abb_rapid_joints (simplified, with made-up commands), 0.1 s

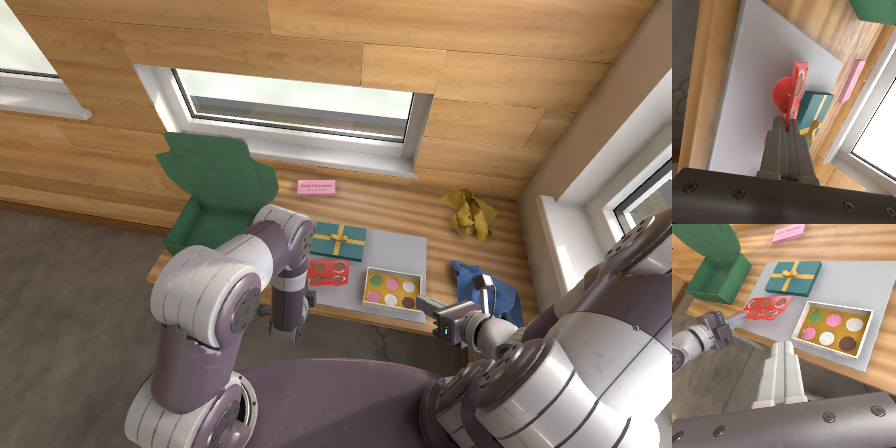R joints 49 -8 64 130 -84 -53 -165, 289 -182 257, 62 50 -61, 40 -86 -30, 0. L joints -21 43 63 93 13 -68 -78, 415 102 80, 76 -7 -64, 65 5 76, 2. Torso joints 776. Base. Camera 17 1 894, 61 2 -80, 3 -100 0
T_ROB_R: MoveAbsJ [49.1,-7.7,63.8,129.8,-83.6,-53.0,-165.0], v10, fine, tool0;
T_ROB_R: g_MoveTo 0.0;
T_ROB_L: MoveAbsJ [-21.3,42.5,62.8,93.5,13.4,-68.3,-78.4], v10, fine, tool0;
T_ROB_L: g_MoveTo 2.3;
Set_torso [776.4];
Set_base [0.0,0.0,0.0];

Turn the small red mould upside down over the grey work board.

T_ROB_R: MoveAbsJ [49.1,-7.7,63.7,129.8,-83.6,-53.0,-165.0], v10, fine, tool0;
T_ROB_L: MoveAbsJ [-21.0,35.0,63.3,99.0,11.3,-69.9,-71.4], v300, fine, tool0;
T_ROB_L: g_MoveTo 0.1;
Set_base [-0.1,0.1,0.0];
